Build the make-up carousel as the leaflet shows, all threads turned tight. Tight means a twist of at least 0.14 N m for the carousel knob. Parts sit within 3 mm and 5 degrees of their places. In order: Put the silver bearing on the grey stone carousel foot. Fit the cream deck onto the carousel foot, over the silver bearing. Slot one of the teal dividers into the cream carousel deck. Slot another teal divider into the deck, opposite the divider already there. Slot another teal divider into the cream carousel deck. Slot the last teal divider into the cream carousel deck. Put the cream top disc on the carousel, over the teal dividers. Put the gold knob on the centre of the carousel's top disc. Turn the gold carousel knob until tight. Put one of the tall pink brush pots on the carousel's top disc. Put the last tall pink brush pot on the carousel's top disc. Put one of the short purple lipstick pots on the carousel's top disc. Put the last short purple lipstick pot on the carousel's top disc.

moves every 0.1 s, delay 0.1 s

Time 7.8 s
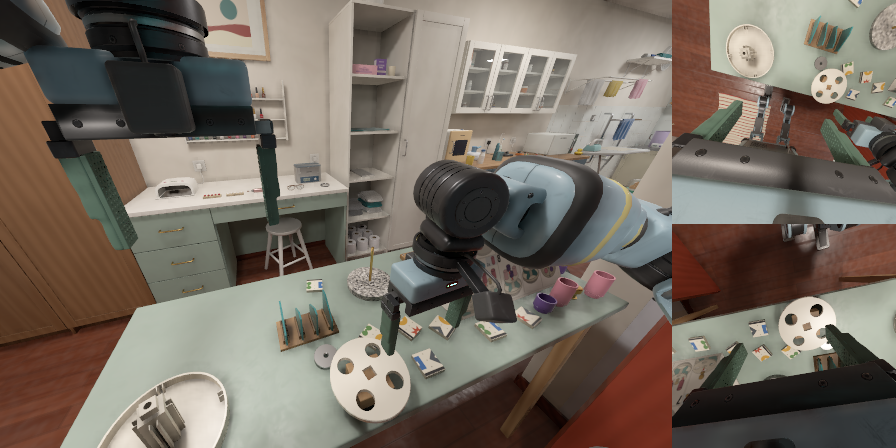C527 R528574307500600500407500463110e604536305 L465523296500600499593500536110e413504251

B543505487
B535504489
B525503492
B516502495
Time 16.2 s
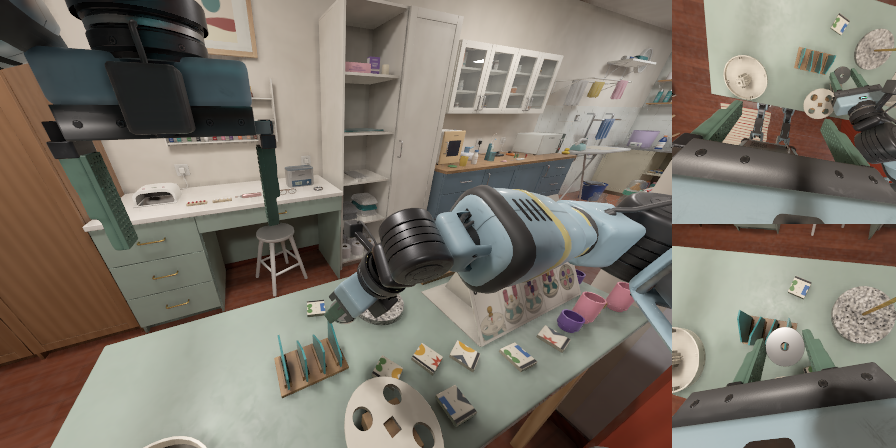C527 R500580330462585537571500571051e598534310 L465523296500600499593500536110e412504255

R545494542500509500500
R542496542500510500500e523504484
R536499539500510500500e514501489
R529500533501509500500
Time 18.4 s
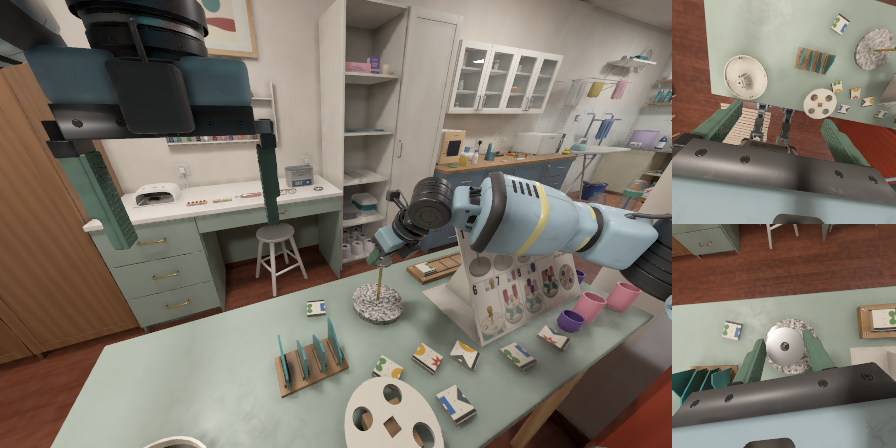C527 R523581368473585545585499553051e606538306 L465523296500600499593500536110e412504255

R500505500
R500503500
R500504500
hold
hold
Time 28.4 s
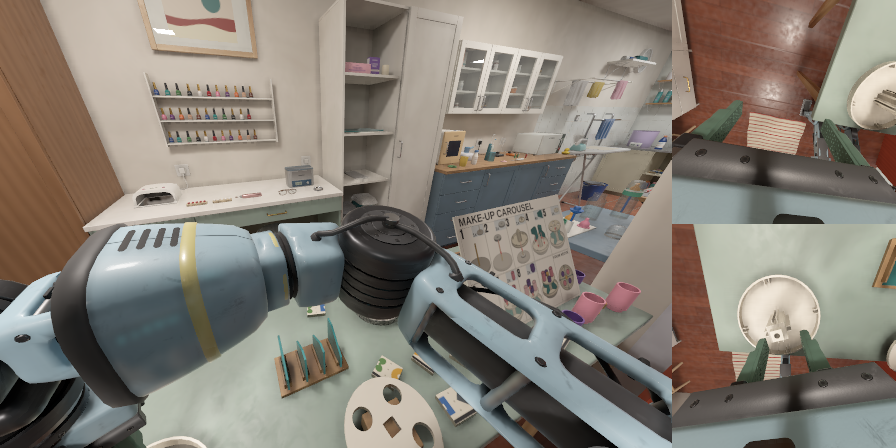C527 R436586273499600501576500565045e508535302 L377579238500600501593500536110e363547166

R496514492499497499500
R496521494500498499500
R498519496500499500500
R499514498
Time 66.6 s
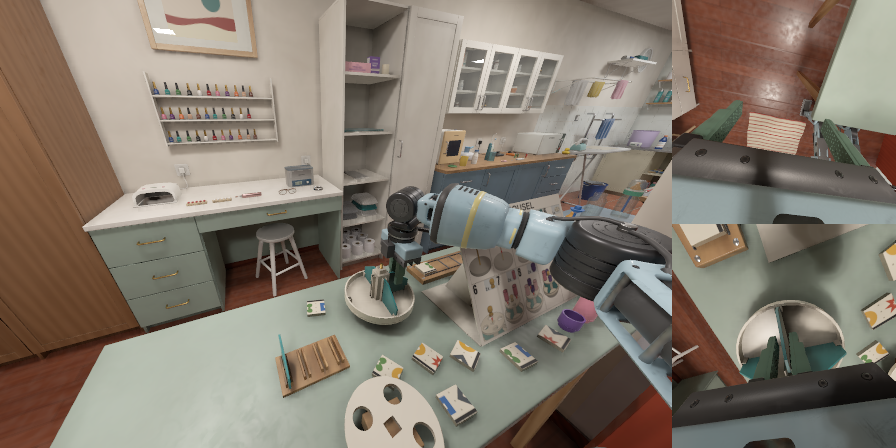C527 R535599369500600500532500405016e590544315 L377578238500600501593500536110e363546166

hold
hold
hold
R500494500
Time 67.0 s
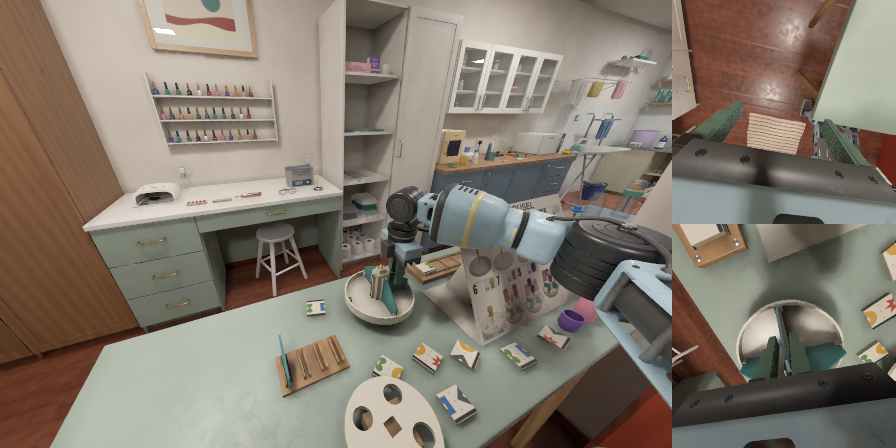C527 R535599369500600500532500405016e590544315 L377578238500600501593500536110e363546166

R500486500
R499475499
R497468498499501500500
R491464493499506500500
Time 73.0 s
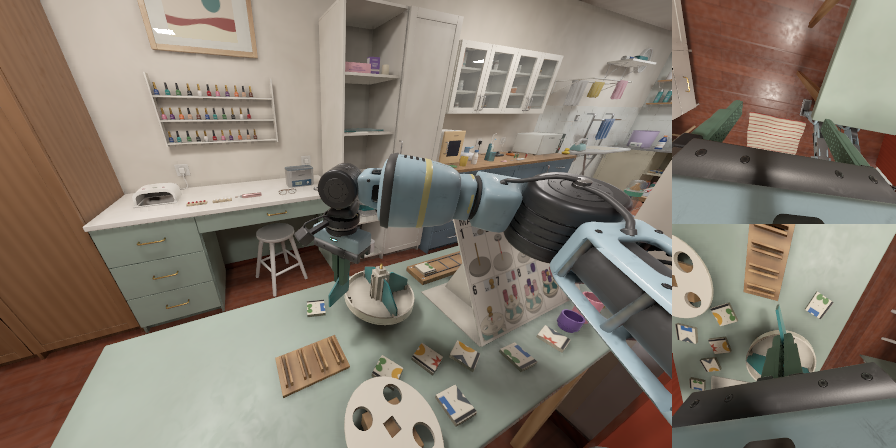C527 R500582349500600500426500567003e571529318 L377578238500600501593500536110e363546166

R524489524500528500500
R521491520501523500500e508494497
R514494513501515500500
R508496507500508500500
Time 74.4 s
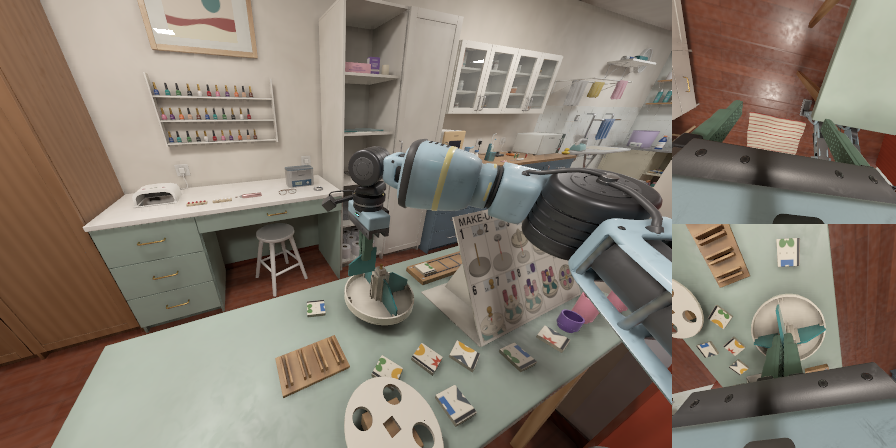C527 R513577362500600500468500595003e575528317 L377578238500600501593500536110e363547166

R500513501
R501514501
R501516500
R501521500
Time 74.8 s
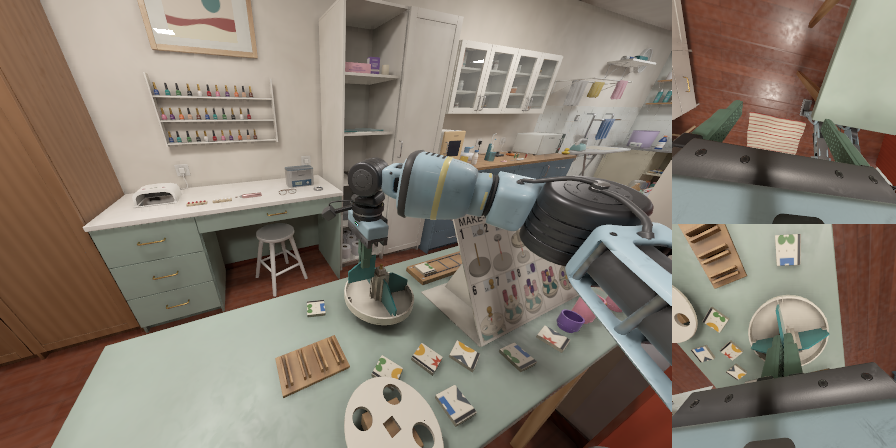C527 R513583363500600500468501595003e575530318 L377578238500600501593500536110e363547166

R501525500
R501524500
R501520500e500504501
R500516500e499503501
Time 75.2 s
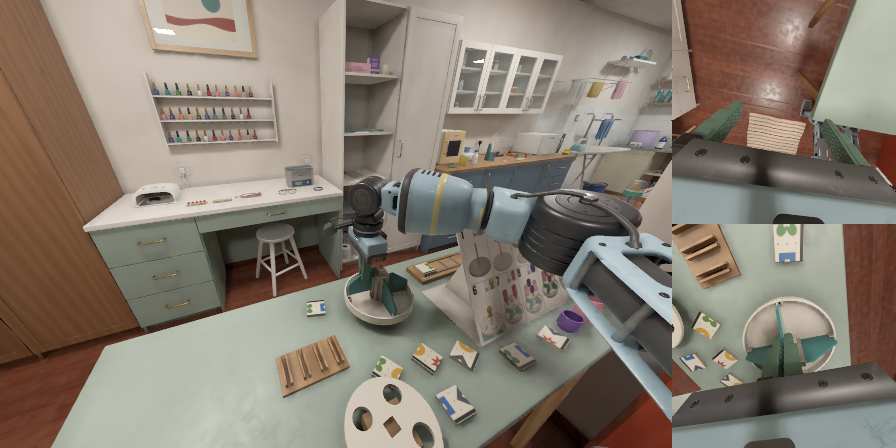C527 R513593362500600500468501595003e576535318 L377578238500600501593500536110e363547166

R500513500
R500511500
R500508501
R500506500
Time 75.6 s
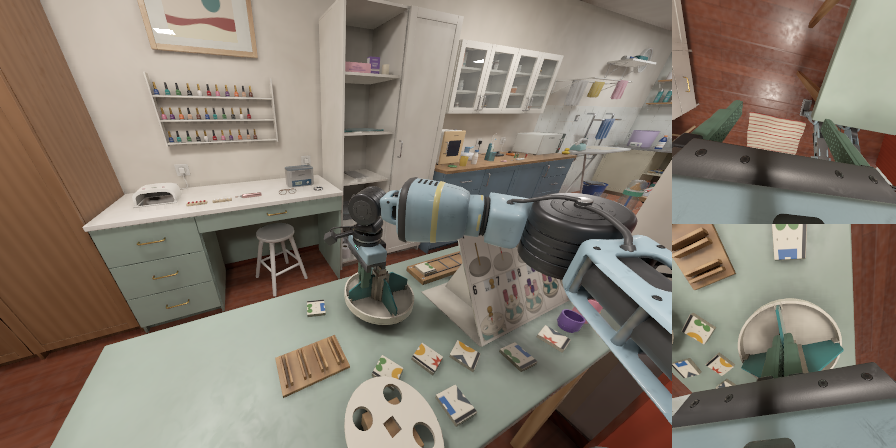C527 R513598362500600500468501595003e577536318 L377578238500600501593500536110e363546166

R500504500
hold
hold
R500503500500500500513
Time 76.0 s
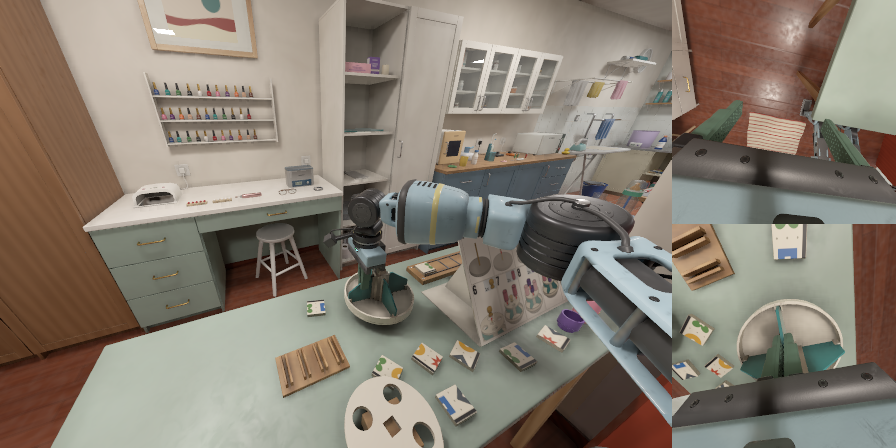C527 R513599362501600500468500595003e576537319 L377578238500600501593500536110e363546166

hold
hold
hold
hold
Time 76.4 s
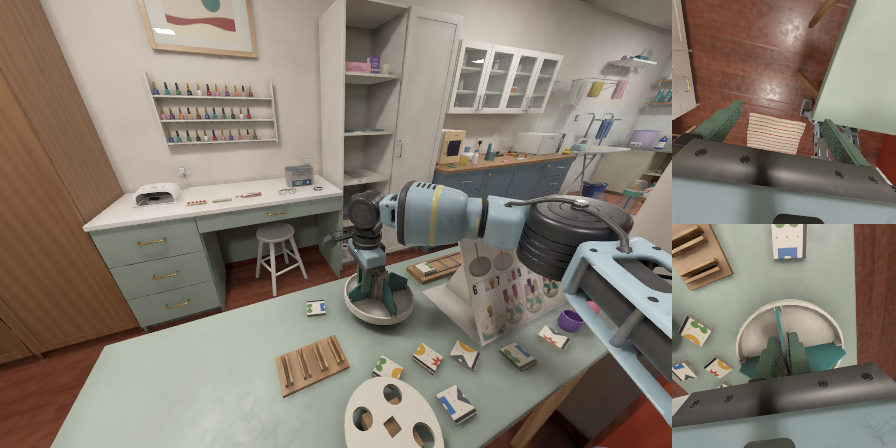C527 R513600362501600500468500595016e576537319 L377578238500600501593500536110e363546166

hold
hold
hold
hold
R501494500
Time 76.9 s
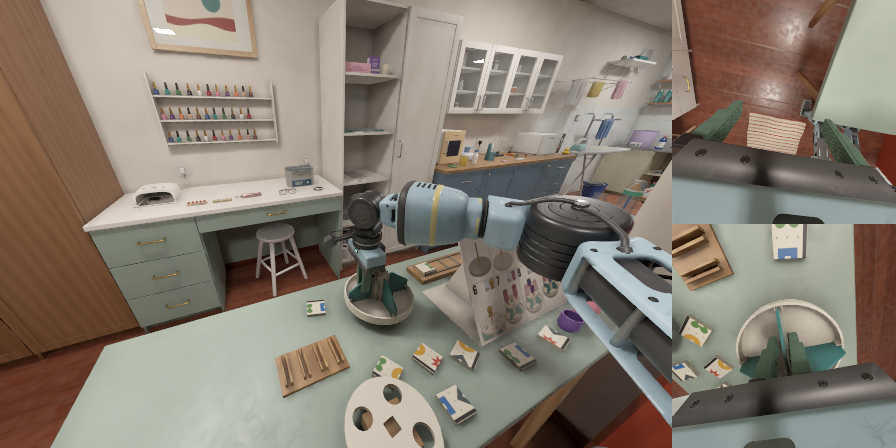C527 R513600362501600500468500595016e576537319 L377578238500600501593500536110e363546166

R501487500
R500477499
R500473496500499500540
R500477488500495500540
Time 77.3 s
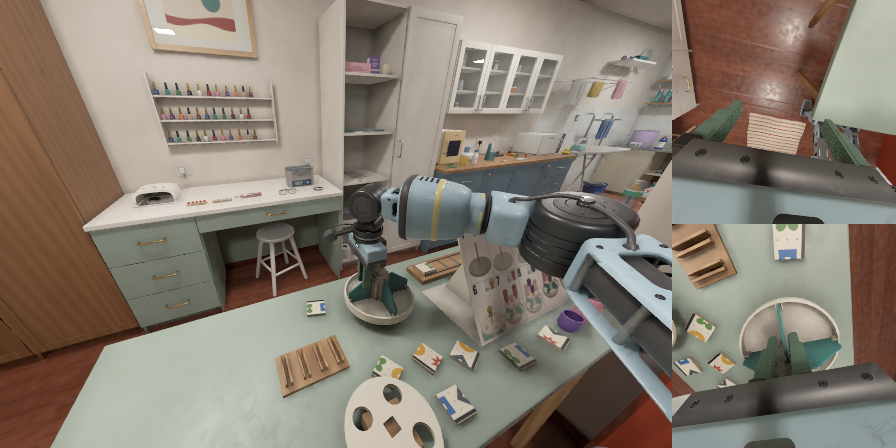C527 R514594362501600500468500595016e577535318 L377578238500600501593500536110e363546166

R501488477500490500540
R502499464500484500540e519495494
R503507452499479500533e522497493
R503511445499476500500
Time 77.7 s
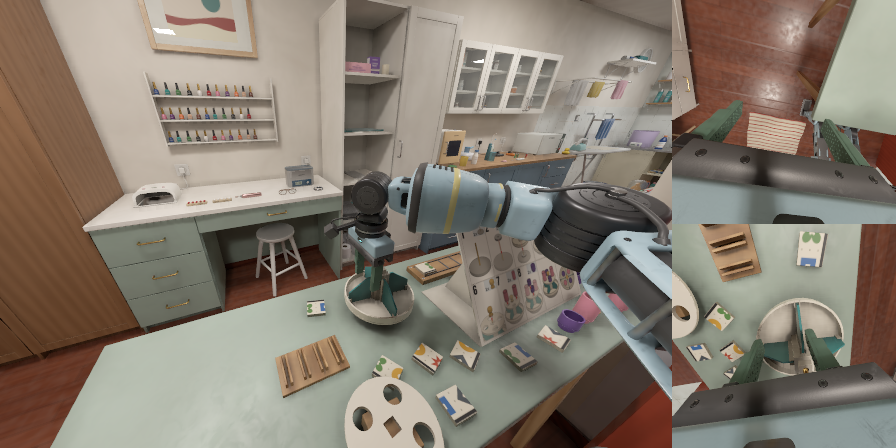C527 R514588353500600500455500589065e582532316 L377578238500600501593500536110e363546166

R504511441500475500500
R504512440500474500500
R503512441499474500500e512504496
R503513440499474500500e507502497
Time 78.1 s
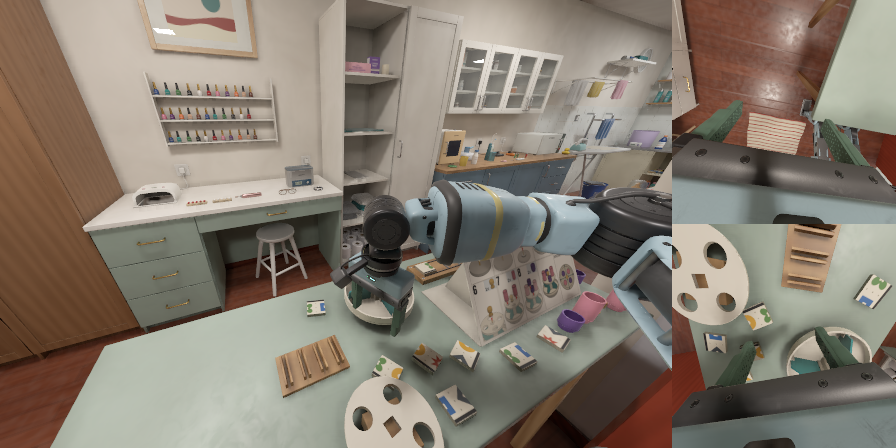C527 R516593328500600501426500567083e591533313 L377578238500600501593500536110e363546166

R503512441499475500500e504500498
R503511446499477500500
R502508456499481500500
R501505471499487500500
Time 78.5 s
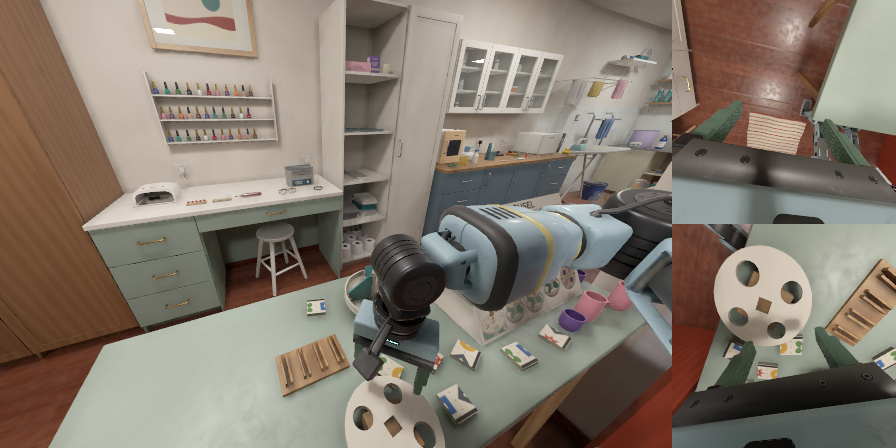C527 R517597303500600501407500536083e593533312 L377577237500600501593500537110e363546166

R501504483499493500500
R500502492500497500500
R500501496500498500500
hold
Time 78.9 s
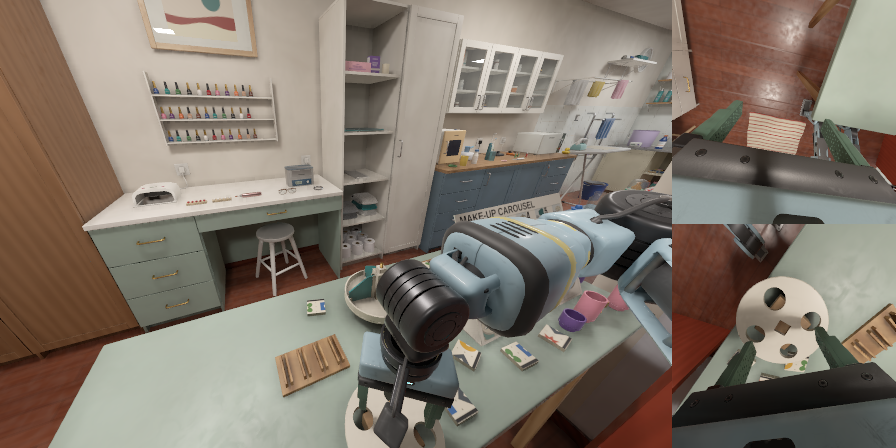C527 R518598294500600500403500523083e592534313 L377577238500600501593500536110e363546166

hold
hold
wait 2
R500506500
R501512499499501500500
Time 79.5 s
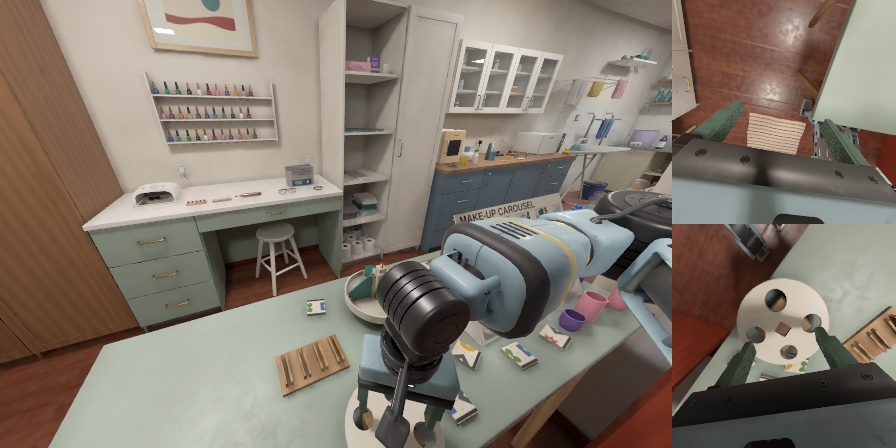C527 R518599294500600500402500522083e592534313 L377577237500600501593500536110e363546166

R501519499
R501522500
R500518500
R500511500
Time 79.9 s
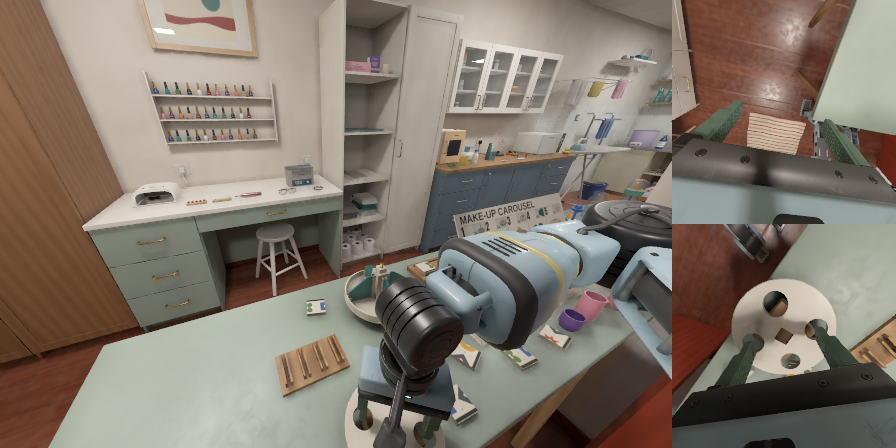C527 R518606294500600499403500523083e592538314 L377577237500600501593500536110e363546166

R500506500
R500503500
hold
hold
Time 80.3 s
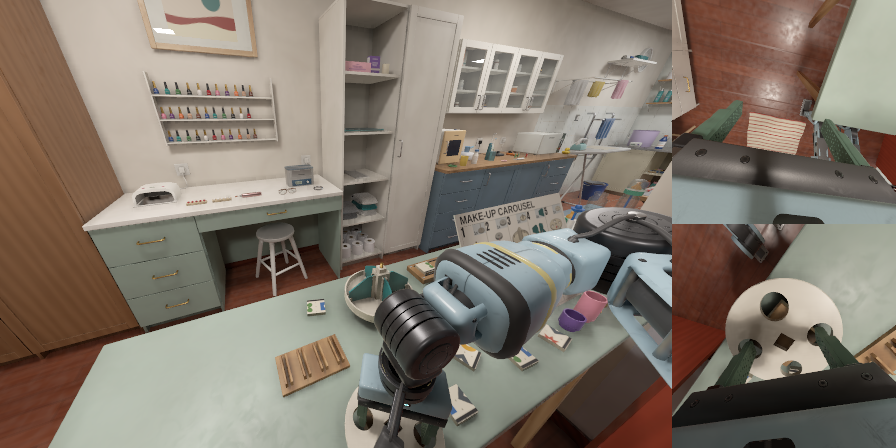C527 R518609294500600499403500523083e591540314 L377577237500600501593500536110e363546166

R500500500500500500460
R500500500500500500460
R500500500500500500460
R500500500500500500490
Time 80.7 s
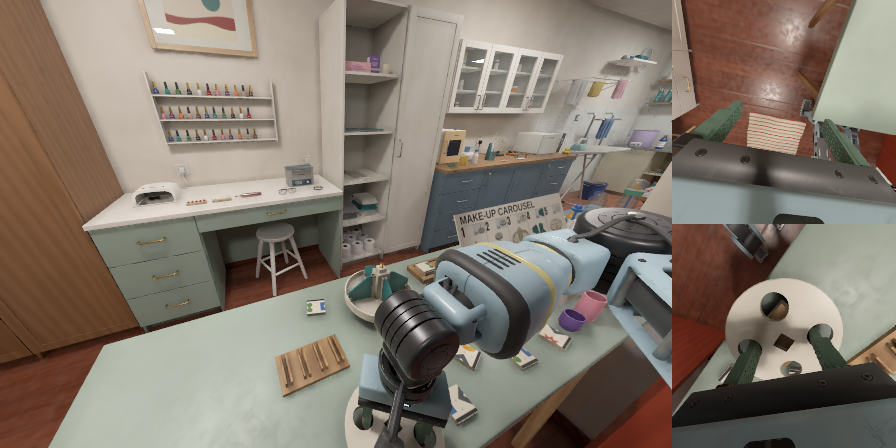C527 R518609294500600499403500523066e591540314 L377577237500600501593500536110e363546166

R500500500500500500490
R500500500500500500490
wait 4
R500494500
R500487500
R500475502
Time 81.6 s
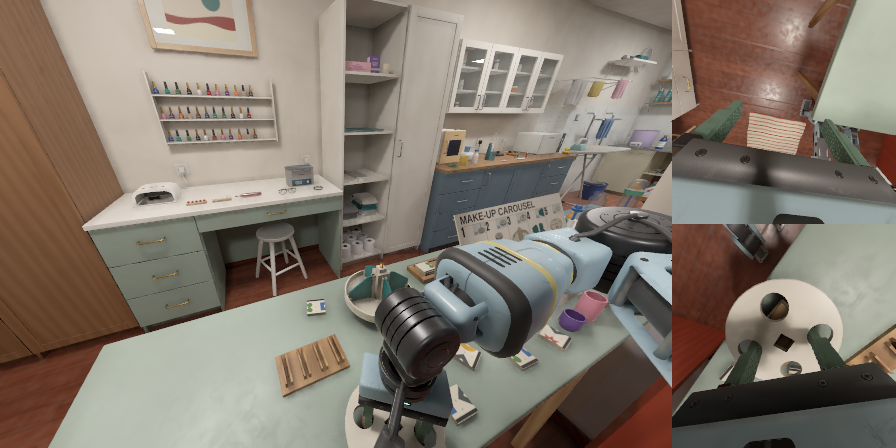C527 R518608294500600499403500523066e592540314 L377577237500600501593500536110e363546166

R500465504e505480495
R501458508500501500500e508478493
R502457513e509480492
R502459519499502500500e507483492
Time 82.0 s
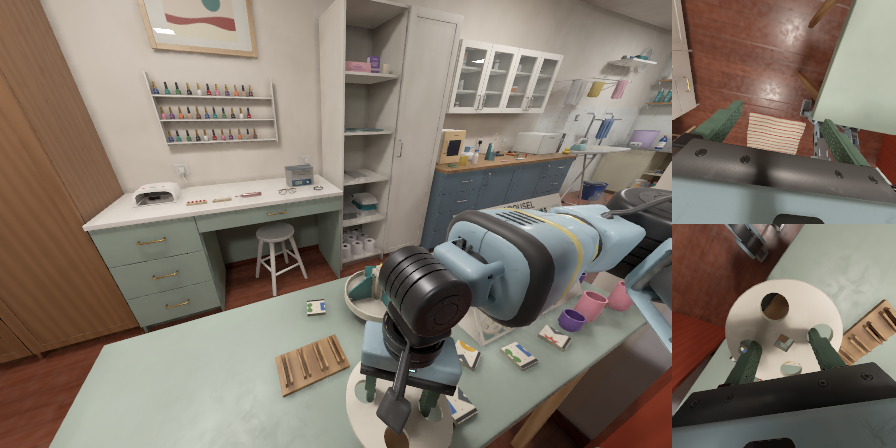C527 R518593296500600499403500524066e594533312 L377577238500600501593500536110e363546166

R503463524500502500500
R504470530500503500500
R505476536500503500500
R505482542500503500500
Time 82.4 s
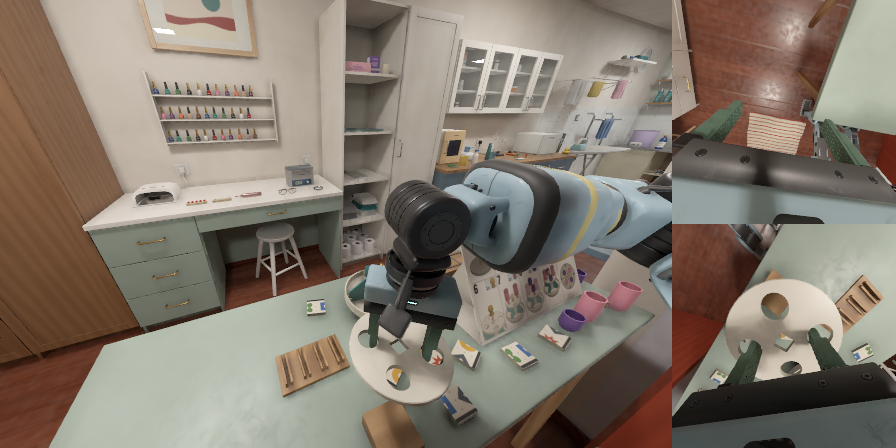C527 R520578308500600499404500527066e597527309 L377577238500600501593500536110e363546166

R506487547501504500500
R507493552501505499500e496500502
R507496556501505499500e492500504
R508498559501505500500e490500505
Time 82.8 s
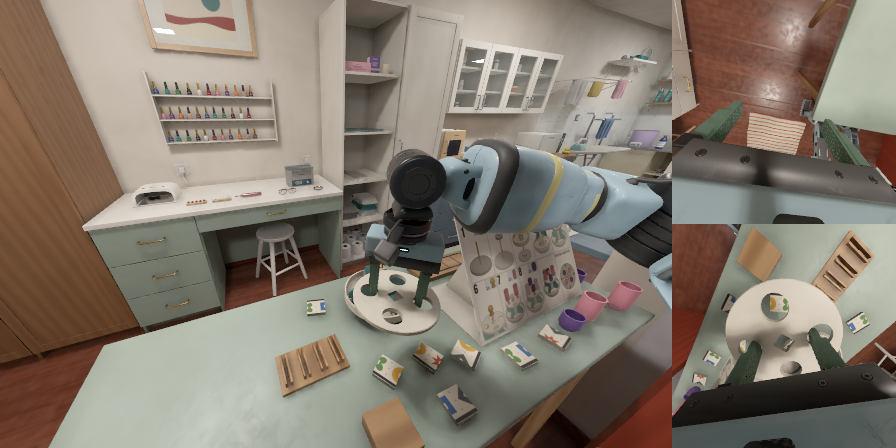C527 R522573329500600499406501533066e597527309 L377577237500600501593500536110e363546166

R508500560501505500500
R508501561501505500500
R507501560501504499500
R507501557501504499500
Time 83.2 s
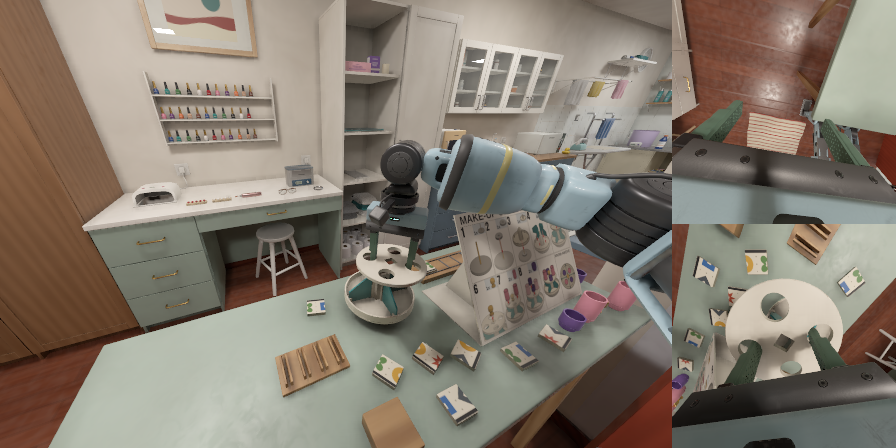C527 R526573354500600499408500539066e591528312 L377577238500600501593500536110e363546166

R506503551501504500500e473502509
R504510538501504500500e478504507
R503516525e485505505
R501516513
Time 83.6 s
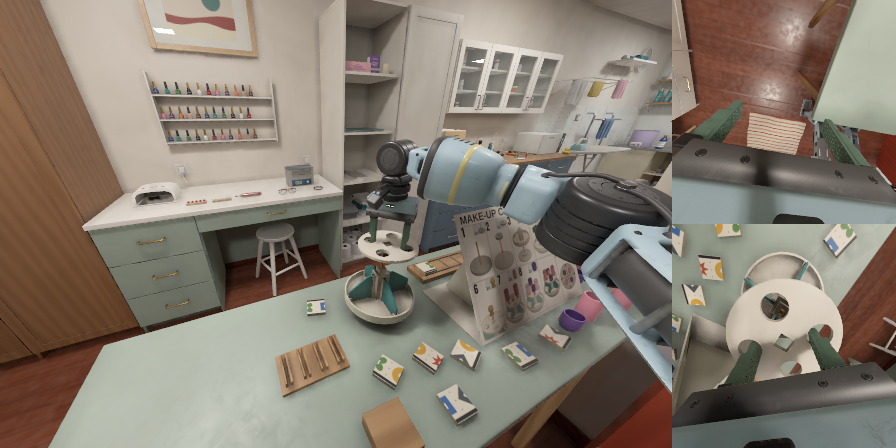C527 R528575373500600499410501545066e580530316 L377577237500600501593500536110e363546166

R500512505
R499507501
R500503500
R500501500
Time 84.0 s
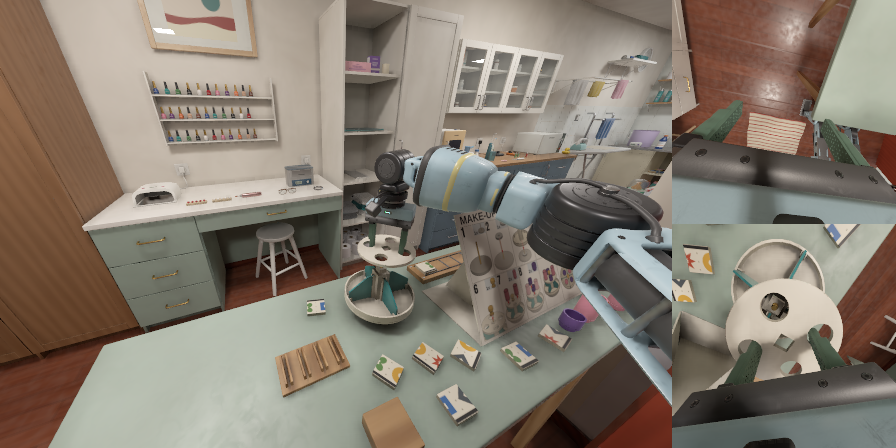C527 R529580376500600499410501545066e578532317 L377577237500600501593500536110e363546166

hold
hold
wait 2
R497500494
R494501488500501500500
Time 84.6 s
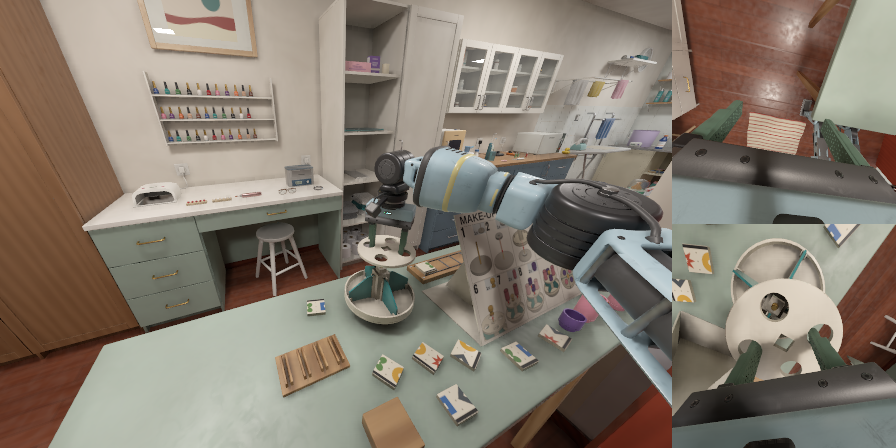C527 R529580376500600499410501545066e578532317 L377577238500600501593500536110e363546166

R492501480
R491501477
R493505482
R495509491500500500500
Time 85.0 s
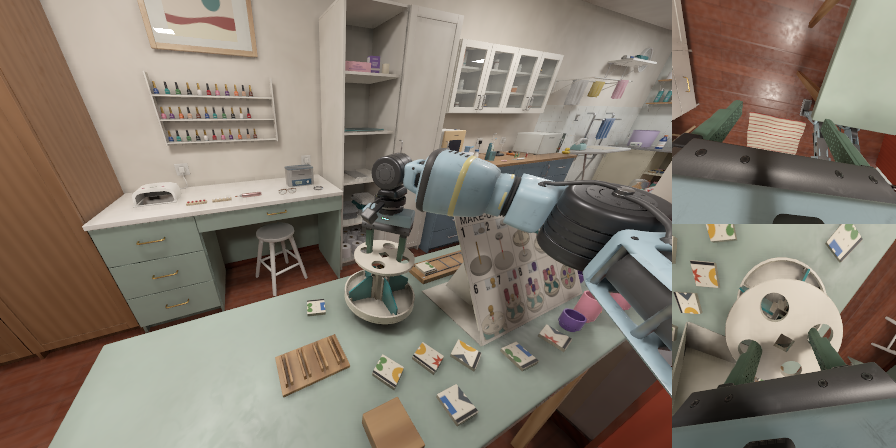C527 R526581368501600500411501545066e582532316 L377577238500600501593500536110e363546166

R498512497
R500511499
R501508500
R500504500
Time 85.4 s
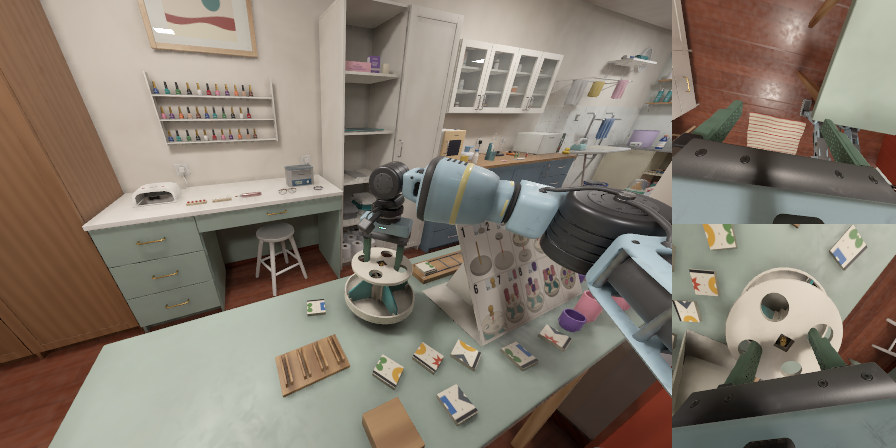C527 R524585366501600500411501545066e583534316 L377577237500600501593500536110e363546166

R500502500
R500501500
hold
hold
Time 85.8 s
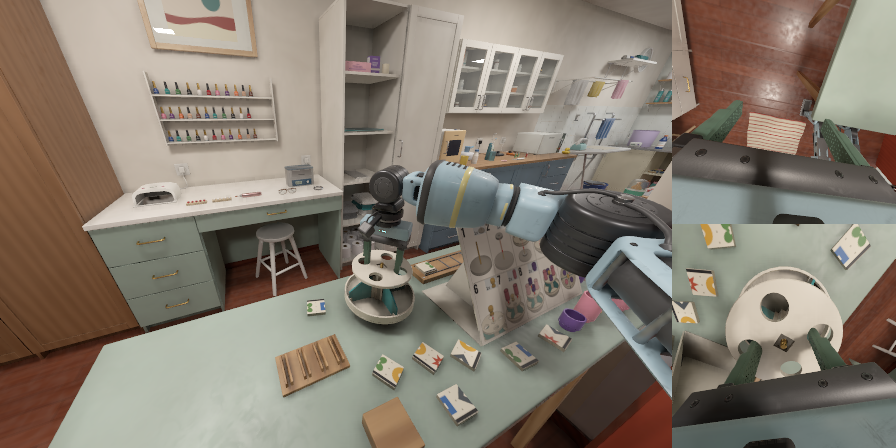C527 R524587366500600500411501545066e584534316 L377577237500600501593500536110e363546166

R500502500
R500505500
R500505500
R500504500
R500503500
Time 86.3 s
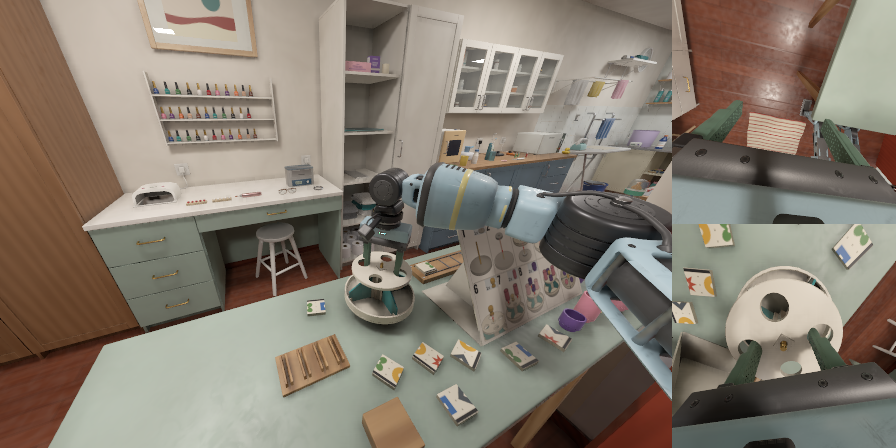C527 R524588366501600500411501545066e584535316 L377577237500600501593500536110e363546166

hold
hold
R500503500500500500514
hold
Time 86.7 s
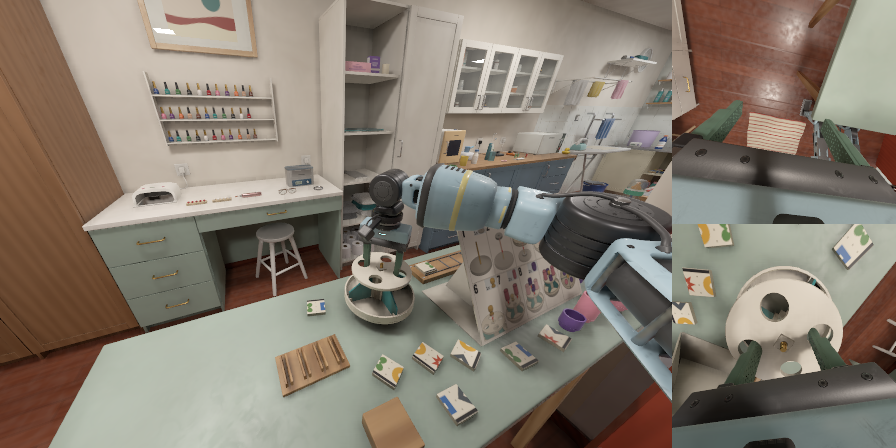C527 R524589366500600500411500545066e584535316 L377577238500600501593500536110e363546166

hold
hold
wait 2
R500493500
R500487499
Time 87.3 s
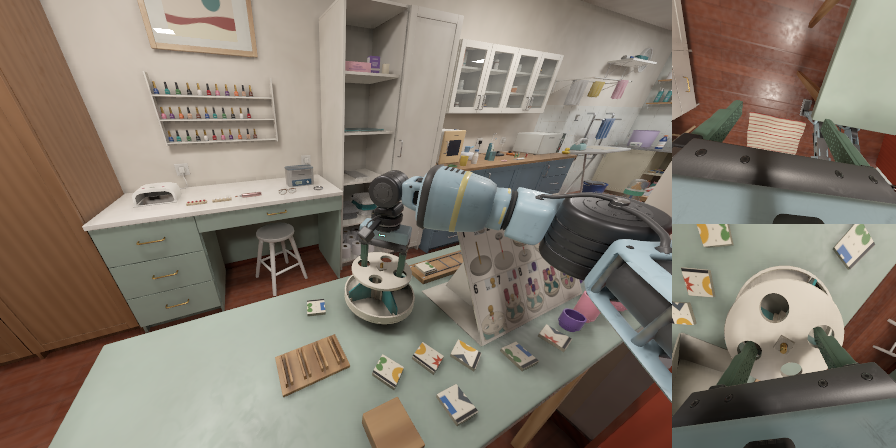C527 R524589366500600500411500545080e584536316 L377577238500600501593500536110e363546166

R502482494500496500500e503488497
R505481487499492500472e509489495
R515482476498486501500e523495491
R526488467498481501500e535498486
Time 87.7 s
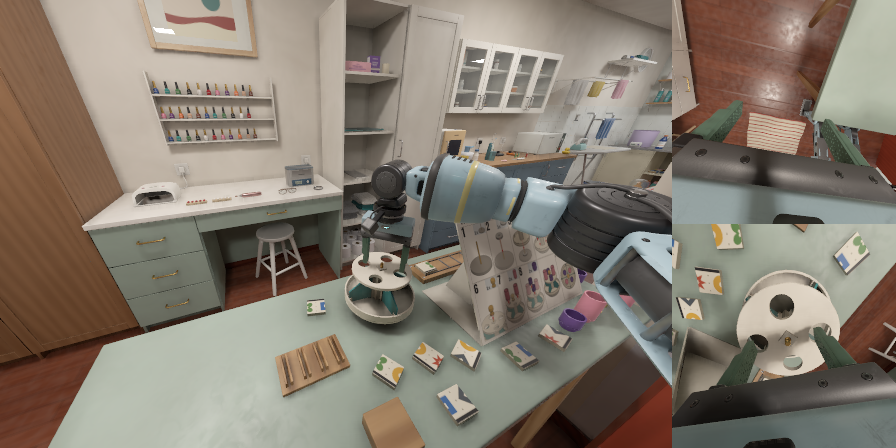C527 R525583363500600499408501540074e586532315 L377577237500600501593500536110e363546166

R539494464497478501500
R548497464496476500500
R554500470496476500500
R558502477497477500500
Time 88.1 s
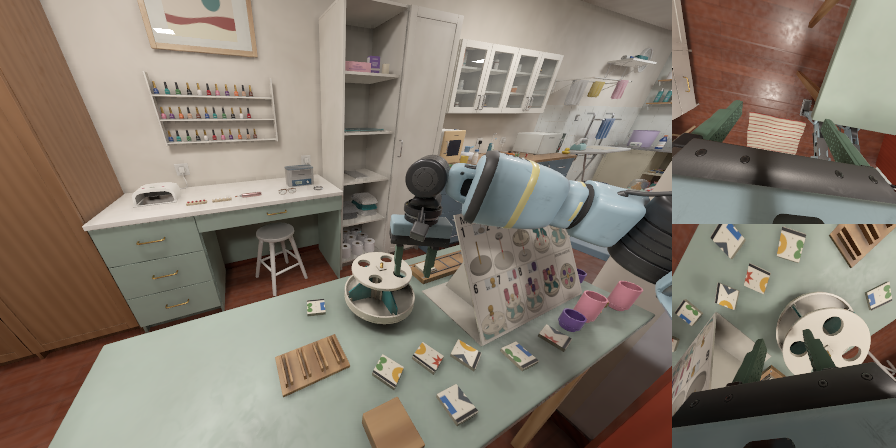C527 R540579349500600496401500510052e603533307 L377577237500600501593499536110e363546166

R561503483497478500500
R563504487496478499500
R563504492496479499500
R564504495497479499500
